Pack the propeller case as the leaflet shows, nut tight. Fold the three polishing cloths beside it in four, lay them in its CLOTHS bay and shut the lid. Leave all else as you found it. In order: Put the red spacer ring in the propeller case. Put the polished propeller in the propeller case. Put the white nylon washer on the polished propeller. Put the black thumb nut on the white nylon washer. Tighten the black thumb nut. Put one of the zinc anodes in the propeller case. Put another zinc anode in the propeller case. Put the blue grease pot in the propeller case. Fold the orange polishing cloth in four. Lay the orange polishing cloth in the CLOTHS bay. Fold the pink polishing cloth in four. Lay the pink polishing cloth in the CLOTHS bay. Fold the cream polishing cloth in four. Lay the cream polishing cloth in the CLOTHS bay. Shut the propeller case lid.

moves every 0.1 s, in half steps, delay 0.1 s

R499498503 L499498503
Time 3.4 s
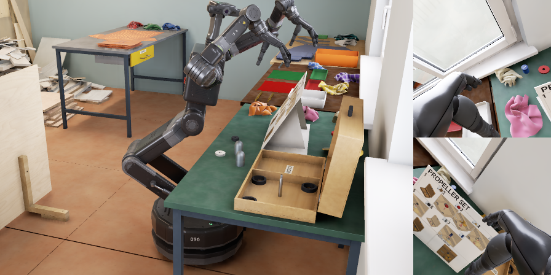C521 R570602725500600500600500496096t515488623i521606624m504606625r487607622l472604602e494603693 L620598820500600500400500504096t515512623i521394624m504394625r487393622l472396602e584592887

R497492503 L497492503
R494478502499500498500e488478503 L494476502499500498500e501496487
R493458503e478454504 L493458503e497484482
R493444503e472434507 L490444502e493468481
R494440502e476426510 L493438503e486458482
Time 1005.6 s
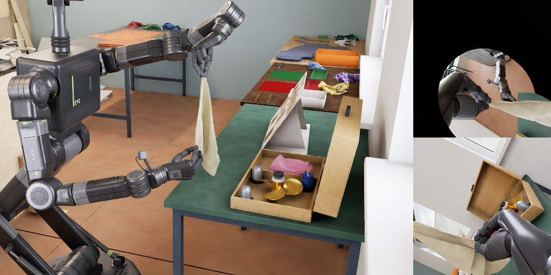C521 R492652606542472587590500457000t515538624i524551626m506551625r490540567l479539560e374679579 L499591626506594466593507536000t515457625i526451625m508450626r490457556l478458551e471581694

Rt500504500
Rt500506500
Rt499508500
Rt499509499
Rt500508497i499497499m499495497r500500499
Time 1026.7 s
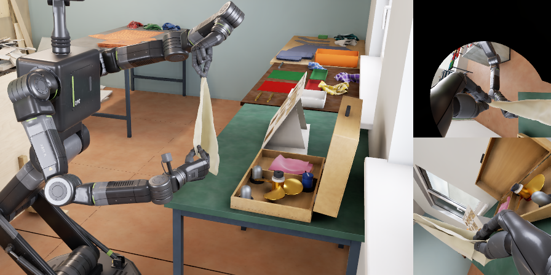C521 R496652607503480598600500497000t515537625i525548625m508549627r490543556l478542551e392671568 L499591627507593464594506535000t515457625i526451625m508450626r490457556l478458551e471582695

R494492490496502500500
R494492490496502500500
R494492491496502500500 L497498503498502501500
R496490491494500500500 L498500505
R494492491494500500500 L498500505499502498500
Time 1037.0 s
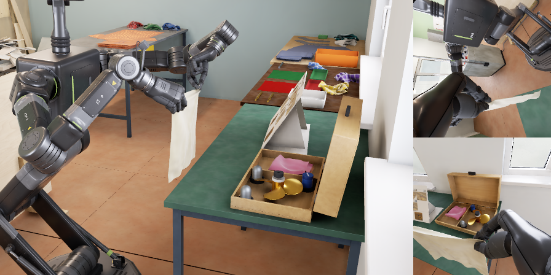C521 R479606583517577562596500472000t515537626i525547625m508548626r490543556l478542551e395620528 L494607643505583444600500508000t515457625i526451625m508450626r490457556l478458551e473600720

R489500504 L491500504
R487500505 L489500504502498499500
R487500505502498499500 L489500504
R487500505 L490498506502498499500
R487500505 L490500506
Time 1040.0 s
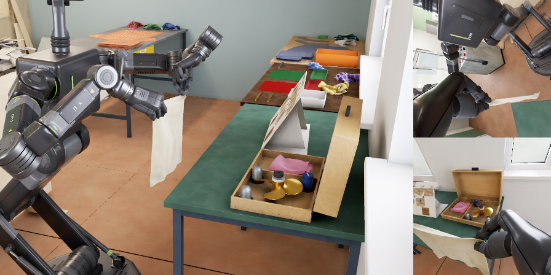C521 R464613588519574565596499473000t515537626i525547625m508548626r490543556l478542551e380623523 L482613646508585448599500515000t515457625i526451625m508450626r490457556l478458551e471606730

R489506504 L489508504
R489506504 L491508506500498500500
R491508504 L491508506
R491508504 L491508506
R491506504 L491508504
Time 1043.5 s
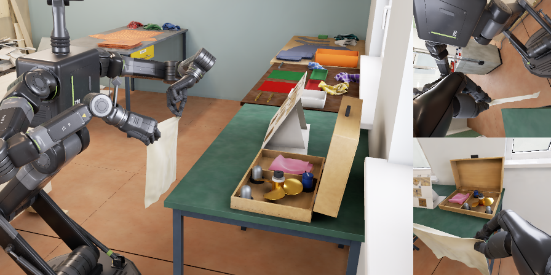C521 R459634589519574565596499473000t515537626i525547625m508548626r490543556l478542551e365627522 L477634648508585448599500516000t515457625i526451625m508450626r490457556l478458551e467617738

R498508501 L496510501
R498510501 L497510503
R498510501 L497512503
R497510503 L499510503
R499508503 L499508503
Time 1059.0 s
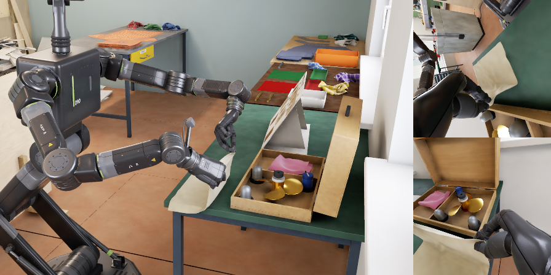C521 R509661574513574566596508472000t515537626i525547625m508548626r490543556l478542551e403640541 L525662634536572440593475527000t515457625i526451625m508450626r490457556l478458551e471622713

R487502505496500484500 L490500506
R487500505497500488500 L489502504
R486504503498500490500 L487502505
R486502503499500492500 L487502505500502500500
R485502506497498493500 L490502506501502502500
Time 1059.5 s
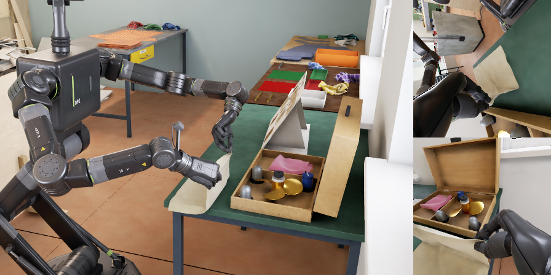C521 R506663575522573564596496472000t515537626i525547625m508548626r490543556l478542551e396644539 L523662634534572440594476525000t515457625i526451625m508450626r490457556l478458551e471624714

R487502505497500493500 L489502504501502502500
R487502505497500493500 L489502504
R486502503499500492500 L487502505500502500500
R485500506499500492500 L489500504
R485502506497500493500 L489502504501502502500
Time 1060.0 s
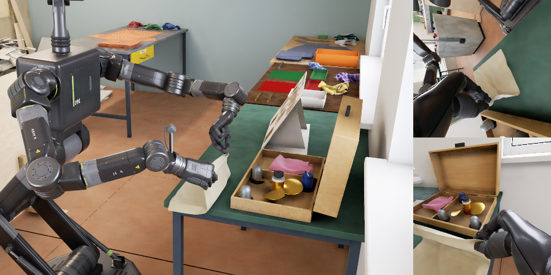C521 R503664576526573563596490472000t515537626i525547625m508548626r490543556l478542551e392646538 L520664635533573440594477523000t515457625i526451625m508450626r490457556l478458551e470625716

R487502505497500493500 L489502504
R486502503499500492500 L487502505501502502500e501496508
R486502503499500492500 L489502504
R487502505497500493500 L490502506500502500500
R487502505497498493500 L489502504500502500500
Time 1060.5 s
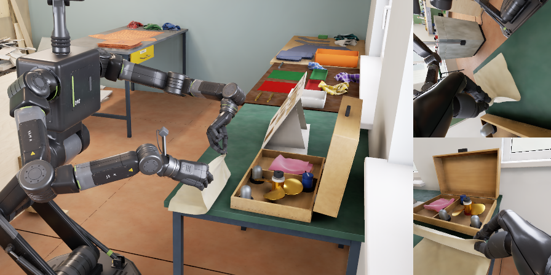C521 R500665577531572562595483472000t515537626i525547625m508548626r490543556l478542551e387648537 L518665636531574440595478522000t515457625i526451625m508450626r490457556l478458551e470625718

R485502506497498493500 L489502504501502502500
R486502503499500492500 L489502504
R487502505499500492500 L487502505503502501500
R487502505498500494500 L487502505
R487504505498500494500 L489504504500502500500
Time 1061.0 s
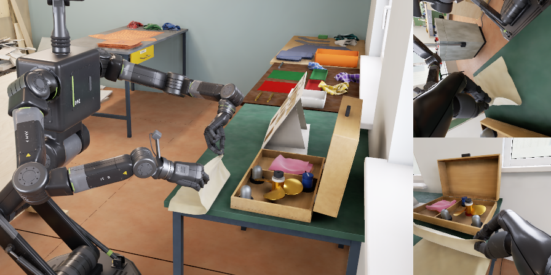C521 R498666578536571560593476473000t515537626i525547625m508548626r490543556l478542551e382650537 L515666637529574440596478520000t515457625i526451625m508450626r490457556l478458551e470626720

R487504505498500494500 L491506506
R489506504500500494500 L491504504500502500500
R489504504500500494500 L491504504
R488506503 L489504504
R488506503499500496500 L489506504500502500500
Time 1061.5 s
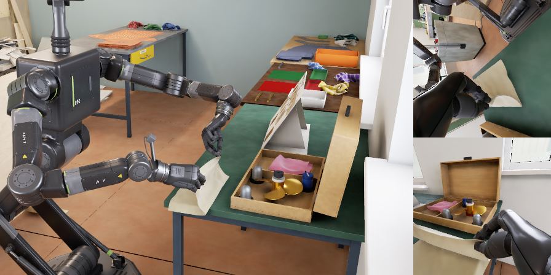C521 R495668578539570560592471473000t515537626i525547625m508548626r490543556l478542551e379651537 L513667637529575440596479519000t515457625i526451625m508450626r490457556l478458551e469627721

R489506504498500494500 L489506504
R487506505498500494500 L491506506
R487504505498500494500 L491506506501500502500
R489504504498500494500 L491504504
R489506504498500494500 L491504504500502500500
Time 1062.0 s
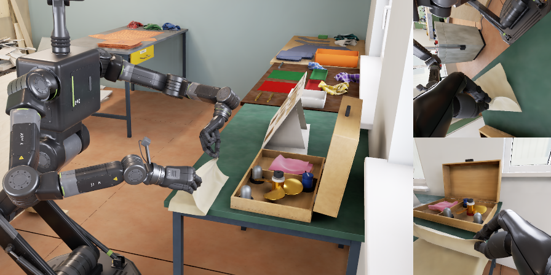C521 R493669579542569558591467474000t515537626i525547625m508548626r490543556l478542551e375652537 L511669638528575440596479518000t515457625i526451625m508450626r490457556l478458551e468628723

R488506503 L491504504
R488506503498500494500 L489506504500502500500
R489504504500500494500 L489506504
R489506504500500494500 L491506504
R489506504498498494500 L491506504500502500500
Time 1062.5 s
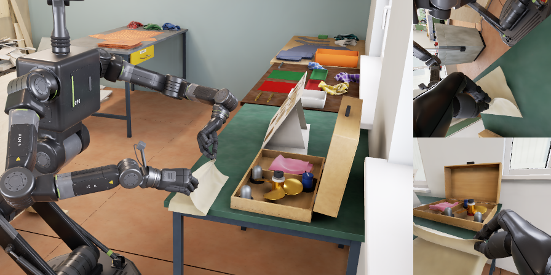C521 R490671580545568558589463474000t515537626i525547625m508548626r490543556l478542551e372654538 L508671639527575440596479517000t515457625i526451625m508450626r490457556l478458551e468629724

R489506504498498494500 L491506504
R489506504499500496500 L491506506
R489506504499500496500 L491504506502502499500
R489504504498500494500 L490504506
R487506505 L489506504
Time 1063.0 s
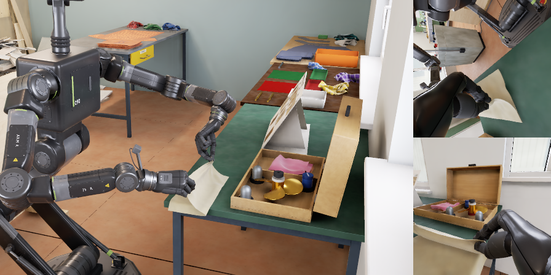C521 R488673580547567557588459475000t515537626i525547625m508548626r490543556l478542551e369655538 L506673639526575440597479515000t515457625i526451625m508450626r490457556l478458551e467631725

R489506504500500496500 L489506504
R489504504500500494500 L491506504501502502500
R489506504 L491506504
R489504504499500496500 L490506502
R489504504 L489504504
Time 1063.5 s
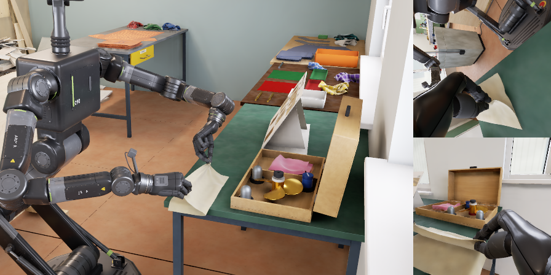C521 R486675581550566556586455475000t515537626i525547625m508548626r490543556l478542551e365656539 L504675640525576440597480514000t515457625i526451625m508450626r490457556l478458551e466632726

R488504503499500496500 L489504504
R488504503 L489504504
R489506504499500498500 L491506504500502500500
R489506504499500498500 L491506504
R489506504499500496500 L491506504
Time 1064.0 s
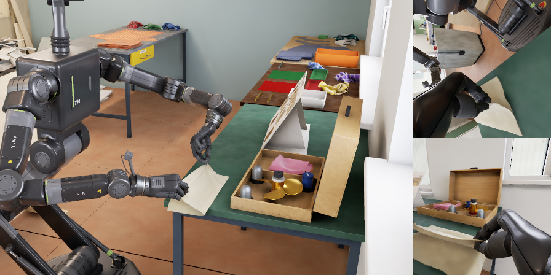C521 R483677582551565556585454476000t515537626i525547625m508548626r490543556l478542551e363657540 L502677640524576440597480514000t515457625i526451625m508450626r490457556l478458551e465633728

R489506504 L489506504
R489506504499500498500 L490506506
R491504504 L491506506
R491506504499500498500 L493506503500502500500
R491508504 L493508503
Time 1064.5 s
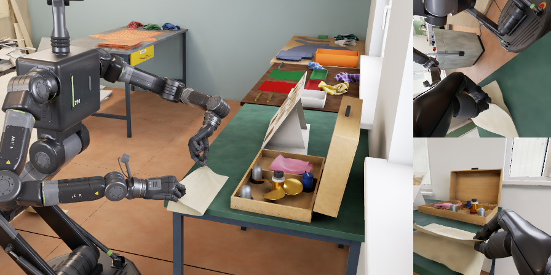C521 R481679582553565555584452476000t515537626i525547625m508548626r490543556l478542551e360658540 L500679641524576440597480513000t515457625i526451625m508450626r490457556l478458551e464634729

R490508502499500498500 L491508504
R490508502 L491508504
R491508504499500498500 L491506504
R491508504 L493508503499502498500
R493508503 L493508505
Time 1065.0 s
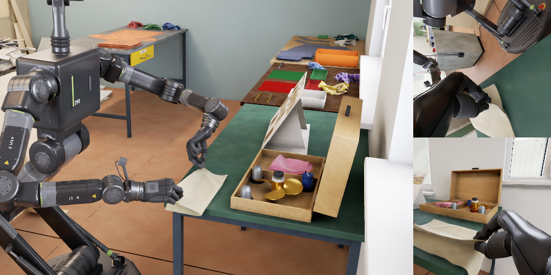C521 R479682583554564555584451476000t515537626i525547625m508548626r490543556l478542551e358658541 L498681642524576439597480512000t515457625i526451625m508450626r490457556l478458551e463635730

R493508503499500498500 L493508503
R493506503 L493506503
R494504502 L494504502
hold
hold
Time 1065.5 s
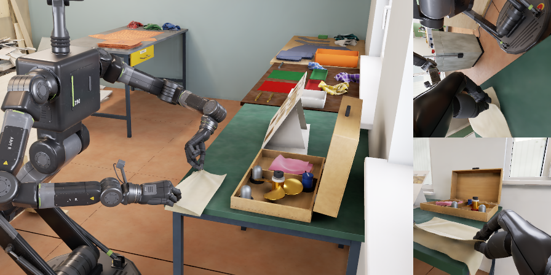C521 R478684583554564555583450476000t515537626i525547625m508548626r490543556l478542551e357658542 L497683642524576439597479512000t515457625i526451625m508450626r490457556l478458551e463637731

hold
Ri496493497m497491495 Li495510496
Rt501516494i498498499m498496496r500499502l500499501 Lt501488496i496505498m498505497r500501502l500501501
Rt501504498i500507501m499506499r500499504l501499503 Lt500502499i499496500m499495499r500501504l501501503
Rt501495499i501512501m500513499r501497507l501498507 Lt500511500i500488501m499488500r500503507l501502507
Rt500493499i500513500m500513500r500498508l501498504 Lt501512499i500487500m500487500r500502508l501501505
Rt500492500i499512499m500510500l500499502 Lt501512499i499486498m499488500
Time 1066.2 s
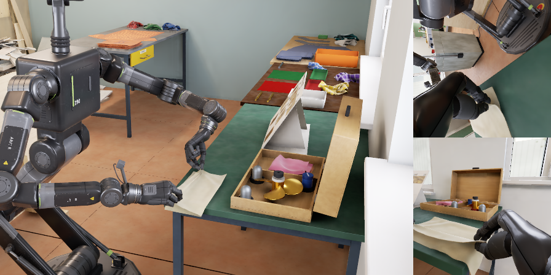C521 R478684583554564555583450476000t515538624i524553625m507554625r490541560l479541554e357658541 L497683642524576439597479512000t514459624i525448626m507446625r490459560l479460554e463637731

Rt500496500i499506500m500504500l500500502 Lt500505500i499494499m500496500l500500502
Rt500499500i500502500l500500502
Rm500499500 Li500502500m500502500r500500501l500500502
Ri500499500l500500501 Lt500499500
Rl501500501 Li500501500
hold
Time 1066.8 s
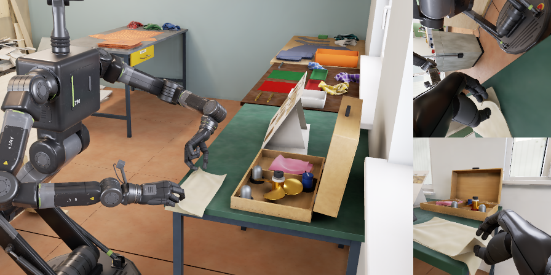C521 R478684583554564555583450476016t515531624i524563625m506562625r490540566l479539559e357658541 L497683642524576439597479512016t515469624i524438625m506438625r490460566l479460559e463637731

hold
R497498499 L500498504
R493498498 L497498508502500499500e502492506
R490498495 L496498512
R489498494 L494498513
R491498493 L494500513
R491498495 L494500513
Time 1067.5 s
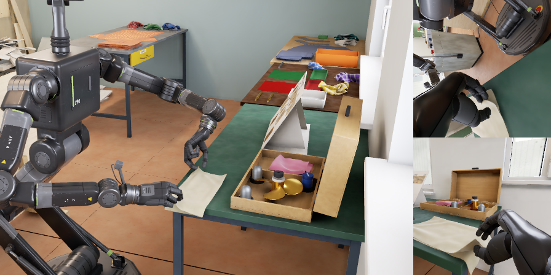C521 R476684582554564555583450476016t515531624i524563625m506562625r490540566l479539559e356657540 L496683644524576440597479512016t515469624i524438625m506438625r490460566l479460559e462635733

R491498495 L494498513
R491498493 L494498513
R491500493 L496498512
R489500494 L496498512
R489498494 L497498514
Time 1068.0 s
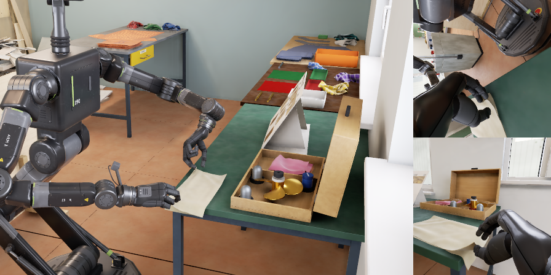C521 R474684580554564555583450476016t515531624i524563625m506562625r490540566l479539559e354655538 L495684647524576440597479512016t515469624i524438625m506438625r490460566l479460559e461636735

R491496493 L497496514
R493496492 L497496514
R491498493 L496496512
R491498493 L496496512
R493496492 L497496514
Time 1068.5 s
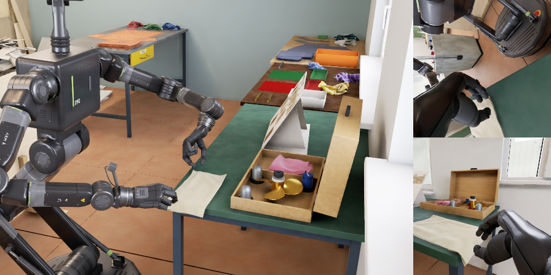C521 R472684578554564555583450476016t515531624i524563625m506562625r490540566l479539559e353652536 L494683650524576440597479512016t515469624i524438625m506438625r490460566l479460559e460635738

R494496491 L499496513
R493496492 L499496513
R493496492 L498494512
R493494492 L499494513
R493494492 L499494513
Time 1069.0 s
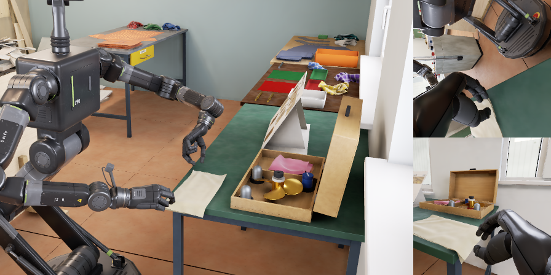C521 R470683576554564555583450476016t515531624i524563625m506562625r490540566l479539559e351649534 L494682653524576440597479512016t515469624i524438625m506438625r490460566l479460559e459635741

R494494491 L499494513
R494496491 L498494512
R494494491 L498492512
R494494491 L498492512
R494492491 L498492512
